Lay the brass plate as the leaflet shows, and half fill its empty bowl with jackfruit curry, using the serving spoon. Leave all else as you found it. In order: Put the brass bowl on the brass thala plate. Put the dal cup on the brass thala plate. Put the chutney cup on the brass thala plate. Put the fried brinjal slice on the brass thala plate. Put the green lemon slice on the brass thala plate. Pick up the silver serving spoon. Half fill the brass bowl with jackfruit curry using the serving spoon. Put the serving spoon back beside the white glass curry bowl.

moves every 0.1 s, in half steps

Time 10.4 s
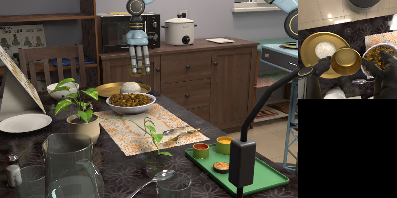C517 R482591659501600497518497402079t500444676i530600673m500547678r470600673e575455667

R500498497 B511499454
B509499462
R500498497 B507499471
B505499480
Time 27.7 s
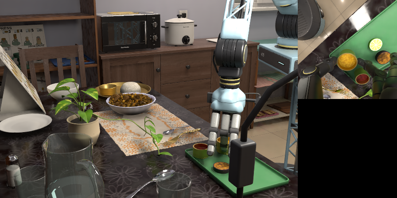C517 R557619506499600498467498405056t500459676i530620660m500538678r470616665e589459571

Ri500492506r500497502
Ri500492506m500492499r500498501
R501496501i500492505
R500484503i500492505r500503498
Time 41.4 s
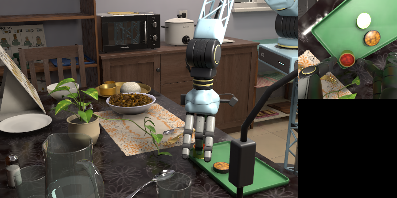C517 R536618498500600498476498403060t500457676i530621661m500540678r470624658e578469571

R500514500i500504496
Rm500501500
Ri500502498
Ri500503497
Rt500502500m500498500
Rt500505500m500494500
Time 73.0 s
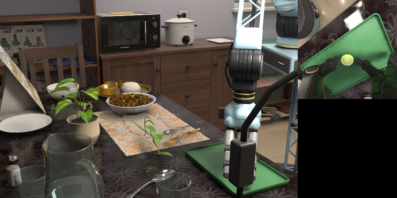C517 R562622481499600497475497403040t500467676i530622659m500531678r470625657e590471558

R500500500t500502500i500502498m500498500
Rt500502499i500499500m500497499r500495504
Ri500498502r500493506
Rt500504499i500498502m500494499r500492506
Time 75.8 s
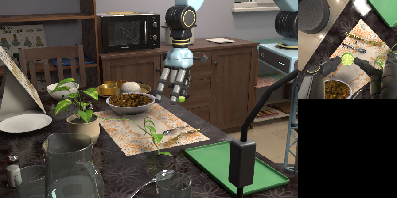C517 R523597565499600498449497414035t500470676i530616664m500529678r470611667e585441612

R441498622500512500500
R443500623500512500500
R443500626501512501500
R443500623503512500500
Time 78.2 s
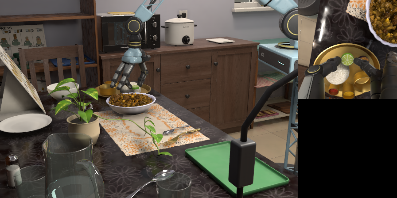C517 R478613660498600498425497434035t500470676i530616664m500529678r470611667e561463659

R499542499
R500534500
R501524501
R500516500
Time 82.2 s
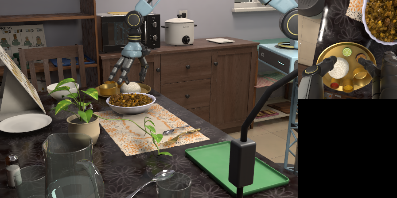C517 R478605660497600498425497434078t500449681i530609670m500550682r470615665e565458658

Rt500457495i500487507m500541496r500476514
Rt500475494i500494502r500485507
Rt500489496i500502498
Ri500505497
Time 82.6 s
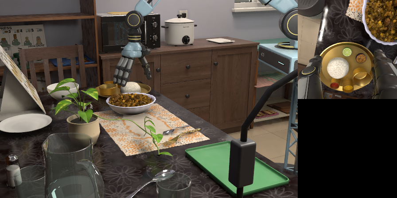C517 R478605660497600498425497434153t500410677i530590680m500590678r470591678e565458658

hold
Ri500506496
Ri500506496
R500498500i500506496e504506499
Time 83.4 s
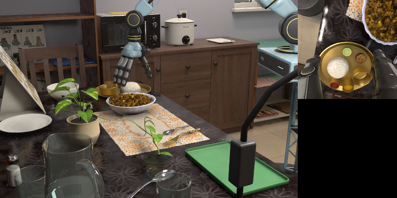C517 R478605660497600498425497434153t500407675i530589681m500590678r470590678e567460658

Ri500506496e513520499
Ri500506496e516522498
Ri500506496e517524497
Ri500506496e517526497
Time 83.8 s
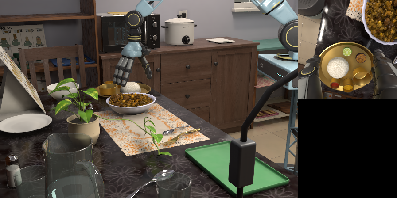C517 R478605660497600498425497434153t500407675i530589681m500590678r470590678e571465657

Ri500506496e517526497
Ri500506496e517526497
R500500500i500506496e516528496
Ri500506496e516528496
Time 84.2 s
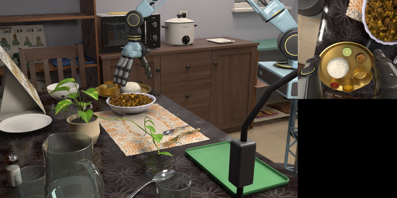C517 R478605660497600498425497434153t500407675i530589681m500590678r470590678e574470657

Ri500506496e516528496
Ri500506496e516528498
Ri500506496e514530497
Ri500506496e514528497
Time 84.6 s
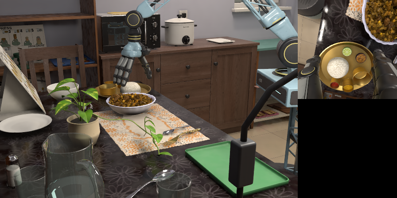C517 R478605660497600498425497434153t500407675i530589681m500590678r470590678e578476656

Ri500506496e511526497
R500502500i500506496e507522499
Ri500506496e507518499
Ri500506496
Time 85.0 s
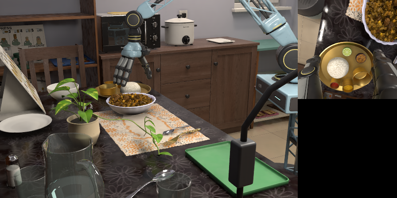C517 R478605660497600498425497434153t500407675i530588681m500590678r470590678e581480655

Ri500506496e501510499
Ri500506496
Ri500506496
Ri500506496
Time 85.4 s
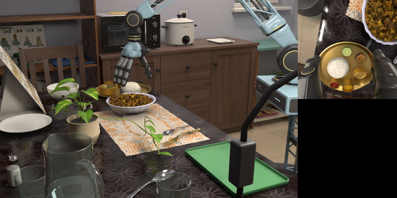C517 R478605660498600498425497434153t500407675i530588681m500590678r470590678e581481655

Ri500506496
Ri500506496
Ri500506496
R499494499t500504500i500499497m500497500r500497500
R496482493499502499500t500508500i500496497m500493500r500493500
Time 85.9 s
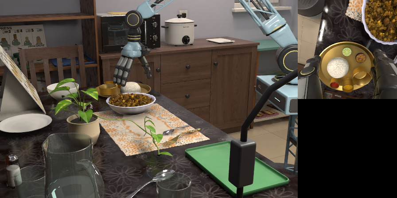C517 R478604660498600498425497434153t500410676i530586681m500588678r470588678e581481655

R487472482500504497500t500510500i500492497m500491500r500491500
R476474462501506499500t500510500i500494498m500490500r500490500
R459484437500510500500t500510500i500493499m500490500r500490500
R444492414500512500500t500508500i500491500m500490500r500490500
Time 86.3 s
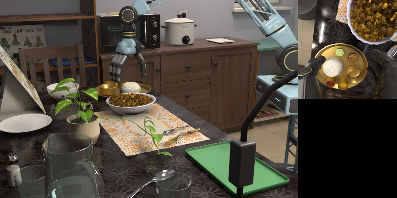C517 R471599650498600498421498439129t500422676i530576679m500574679r470575678e579482651

R432498399500516500500t500506500i500490500m500490500r500490500
R426502387500516500500t500506500i500490500m500490500r500489500
R424502386500518500500t500507500i500489500m500489500r500489500
R424502386501518501500t500507500i500489500m500489500r500489500
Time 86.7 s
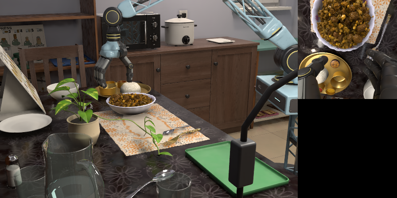C517 R456599627499600499414499450109t500430676i530563678m500561678r470561678e567492640

R424502386500516503500t500508500i500489500m500489500r500489500
R427504386500516503500t500509500i500489500m500489500r500489500
R430508394499516501500t500509500i500489500m500489500r500489500
R439514406499514501500t500510500i500489500m500489500r500489500
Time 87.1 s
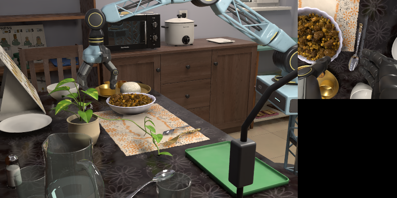C517 R441600603499600499408498460086t500439676i530549678m500548678r470548678e555508627

R451518427500512503500t500510500i500489500m500489500r500489500
R467516451501508501500t500510500i500489500m500489500r500488500
R480508472t500509500i500489500m500488500r500488500
R490504490499502501500t500510500i500488500m500488500r500488500
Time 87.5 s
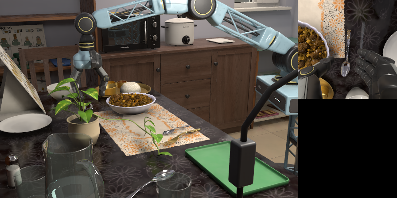C517 R434603594499600500406499465061t500450676i530536679m500534679r470533678e548520619

Rt500511500i500488500m500488500r500489500
Rt500512500i500488500m500494500r500494500
Rt500512499i500494499m500494499r500494499
Rt500512499i500495499m500495499
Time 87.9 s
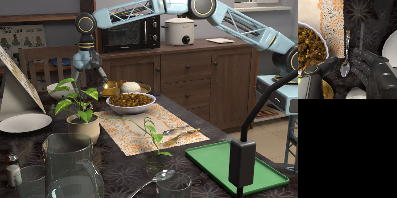C517 R435603594498600499406498465038t500463676i530524678m500525678r470524678e548520619

Rt500512500i500497500m500496500r500496500
Rt500508500i500501500m500501500r500501500
R499500501t500502499i500497500m500498500r500497500
Rt500501500i500499500m500499500r500499500
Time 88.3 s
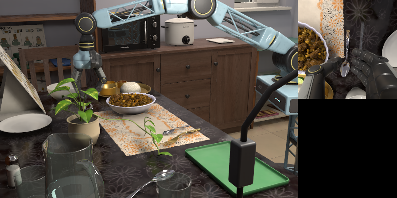C517 R434603594498600499406498465028t500472676i530522678m500522678r470522678e548520619

Rt500504500
Rt500504500i500499500m500499500r500499500
Rt500501500i500501500m500500501r500501500
R501508501t500502500i500501500m500501500r500501500
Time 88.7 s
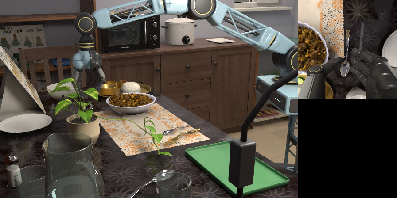C517 R434603594498600499406498465024t500474676i530522678m500522679r470521678e548520619

R500520503501500501500i500501500m500501500
R500540506504500501500m500500499
R499554507506500500500
R499564507i500499500
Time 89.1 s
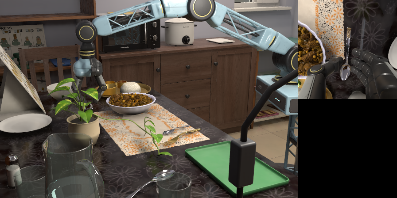C517 R434612595498600502406499465023t500476676i530522678m500522678r470522678e547522618

R499562507503502500500r500499500
R500548503
R500532500
R500514500
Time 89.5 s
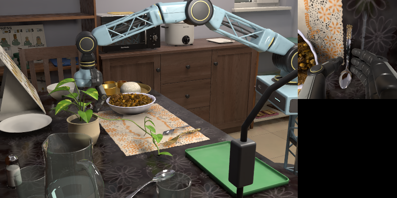C517 R434622596498600503406499466023t500476676i530521678m500522678r470521678e545526618

hold
hold
hold
R500502500
R500506500
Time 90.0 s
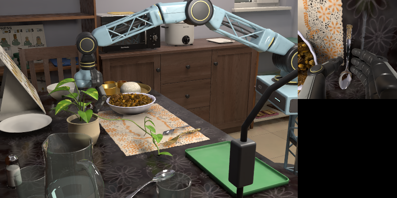C517 R434622596498600503406499466023t500476676i530521678m500522678r470521678e545526618

R499508501500498500500
R499508501
R500510500
R501512499
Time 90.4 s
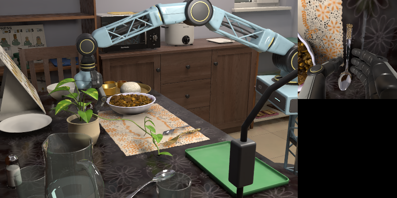C517 R434623596498600503406499465022t500476676i530521678m500522678r470521678e545527618

R500500500i500501500
hold
hold
hold
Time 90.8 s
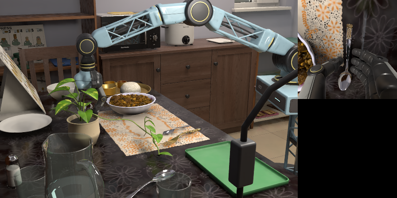C517 R434623596498600503406499465022t500476676i530522678m500522678r470521678e545527618

hold
hold
hold
R500504500
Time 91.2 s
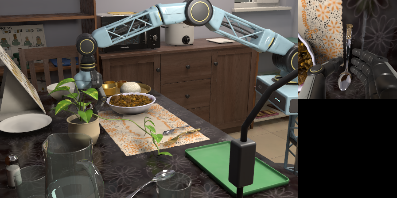C517 R434623596498600503406499465022t500476676i530522678m500522678r470521678e545527618

hold
hold
Rt500503500i500498500m500498500r500497500
Rt500505500i500496500m500496500r500495500
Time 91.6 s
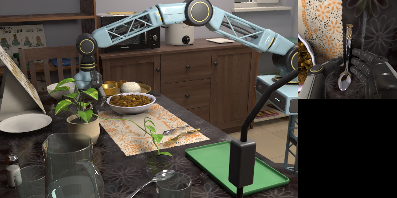C517 R434623596498600503406499465021t500477676i530521678m500521678r470520678e545527618

hold
Rt500505500i500496500m500496500r500495500
R500504500t500505500i500496500m500496500r500495500
Rt500505500i500496500m500496500r500495500
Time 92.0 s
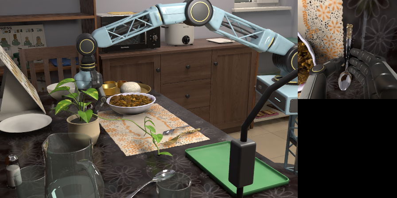C517 R434623596498600503406499465013t500480676i530516678m500516678r470514678e545527618

Rt500506499i500496500m500496500r500495500
Rt500507499i500496500m500496500r500495500
Ri500496500m500496500r500495500
Rt500501499i500496500m500496500r500500499
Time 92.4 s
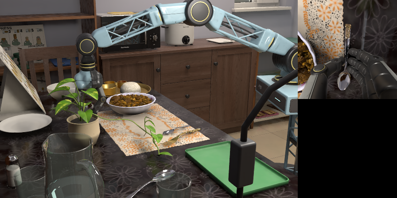C517 R434623596498600503406499465007t500482677i530512678m500511678r470509679e545527618

Ri500501500m500496500r500501499
Ri500501500m500496500r500501500
Rt500503499i500499500m500501500
Rt500506498i500497499m500499499r500498499
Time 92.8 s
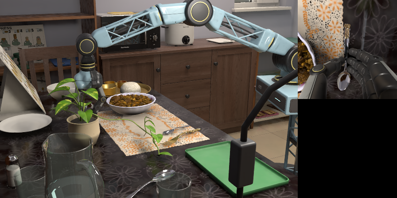C517 R434623596498600503406499465006t500481676i530512678m500510678r470511678e545527618

Rt500510496i500495498m500497498r500496498
Rt500511496i500495498m500496498r500495498
R499500499
R499494499
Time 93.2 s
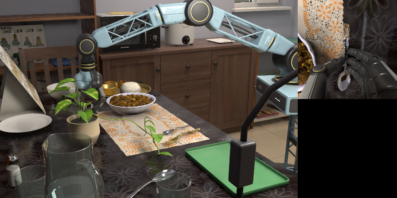C517 R434623596498600503406499465004t500482676i530510677m500509677r470509677e545527618

R499486499
R500480500
R500484500
hold
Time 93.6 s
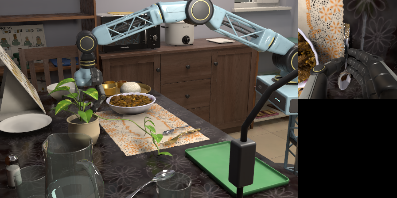C517 R434620596498600503406499465004t500483675i530510677m500509677r470509678e545525618

R499496501
hold
R500498500
R500494500499500501500
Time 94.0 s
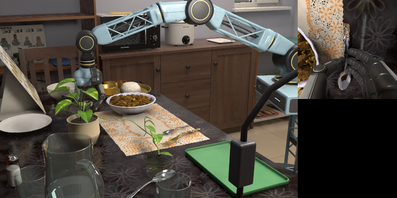C517 R434620596498600502406499465004t500483675i530510677m500509677r470509678e545525618

R501482501496500501500
R503460503494500500500
R504436501496498499500
R513424499497494500500
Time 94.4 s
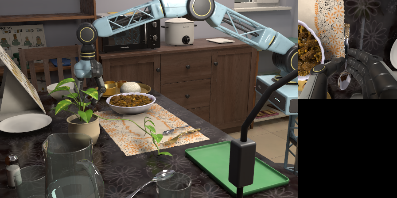C517 R434610596498600499407497464004t500483675i530510677m500509677r470509678e547522620

R530422501500486500500
R551438503500474500500
R574462502500462500500
R593480505501452499500
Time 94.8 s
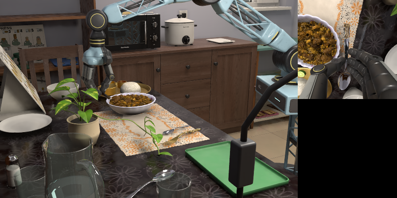C517 R447600596497600498417497445004t500483675i530510677m500509677r470509678e556506623

R608490505501446499500
R616496505500442497500
R623496506500438497500
R626498506499436499500
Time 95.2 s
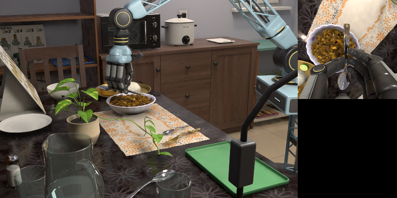C517 R471599598498600498448497415004t500483675i530510677m500509677r470509678e572487630

R627498505499436499500
R629498506500436497500
R627498505501434499500
R627498505501434499500
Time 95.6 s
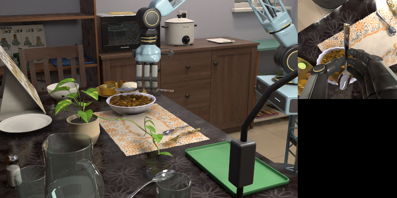C517 R498599599498600497494497400004t500483675i530510677m500509677r470509678e590473637

R626498506500436497500
R626502506500436497500
R620516506500438497500
R610534505500444497500
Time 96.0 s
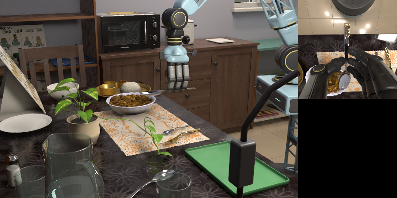C517 R525602600500600498539498408004t500483675i530510677m500509677r470509678e608464640

R586550504500456497500
R565552502500466497500
R542542500500478497500
R525528500500488497500
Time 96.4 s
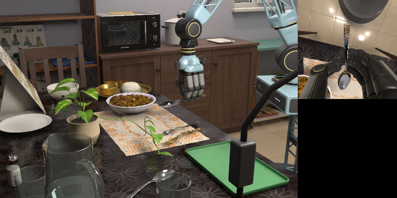C517 R537611600501600498558498419004t500483675i530510677m500509677r470509678e611463641

R510514501500494500500
R503504503
hold
R500498500
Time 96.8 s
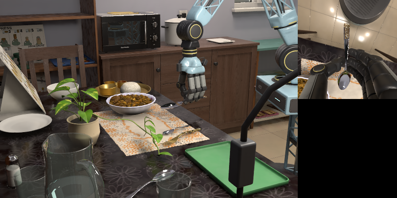C517 R538613601501600498559498420004t500483675i530510677m500509677r470509678e611463641

R500502500
R501510501499502501500
R503520503497504506500
R504534501493506510500
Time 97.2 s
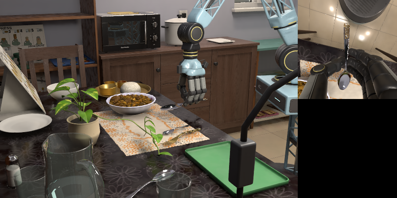C517 R538616601499600497558498418004t500483675i530510677m500509677r470509678e610464641

R507540501492506511500
R504534501493504510500
R503522500496500507500
R501510501499500504500
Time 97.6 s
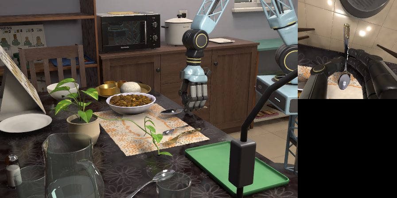C517 R539622601493599493556498418004t500483675i530510677m500509677r470509678e608464642

hold
R500500500
hold
Rt500506498i500497499m500497499r500497499
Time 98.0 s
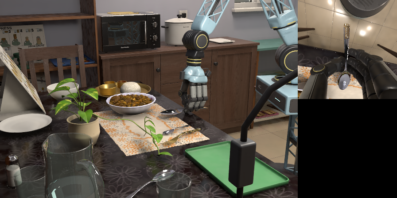C517 R539623601492599493556498417004t500483675i530510677m500509677r470510678e608464642

Rt500502500i500499500m500499500r500499500
Rt500499500i500501500m500501500r500501500
hold
Ri500501500m500501500r500501500
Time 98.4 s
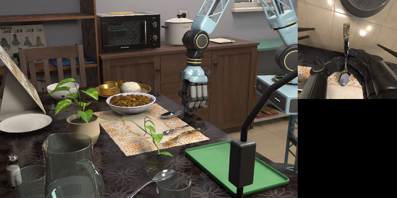C517 R539622601492599493556498417007t500481676i530512678m500511678r470511678e608464641

Rt500499500i500501500m500501500r500501500
Rt500497500i500504500m500503500r500504500
Rt500494500i500508500m500508500r500508500
Rt500496500m500508500r500508500
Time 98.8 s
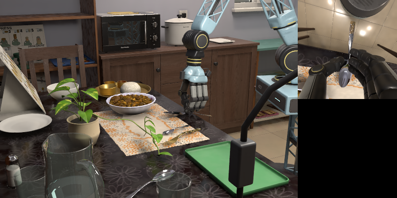C517 R539622601492599493556498417015t500478676i530517678m500516678r470516678e608464641

Rt500498500m500506500r500506500
Rt500501500
Rt500501500i500501500
hold
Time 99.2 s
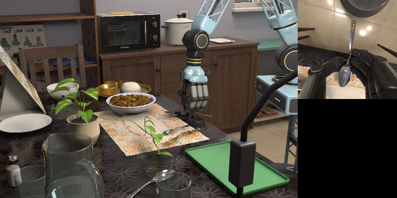C517 R539622601492599493556498417020t500477676i530520678m500520678r470520678e608464642

Rm500501500
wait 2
R511500506504502501500t500498500i500503500m500502500r500502500
R527500510510504504500t500496500i500504500m500504500r500504500
R548500517518506510500r500504500e542484469
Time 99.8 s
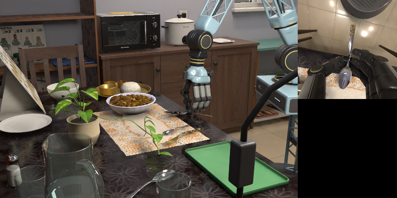C517 R542623603490599498555503416025t500475676i530523678m500523678r470523678e610463639

R561502524526510511500e549482467
R562502525526510511500e545484466
R554502519523508511500i500501500
R537508514523506511500
